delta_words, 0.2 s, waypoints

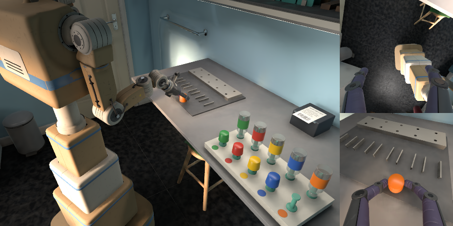R 43 637 1062, 49 71 51, 73 0 -69, 33, tips 0 -26 146, 0 24 147. L -485 471 1209, 0 100 0, 80 0 -60, 126, tips 0 75 146, 0 -74 147. Base. Camera 671, -2 57 82, 100 4 0

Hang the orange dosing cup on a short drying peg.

R right 20 up 40 near 40 cw 1 close 17t500511497i500486496 L right 0 tipaway 0 B499500500
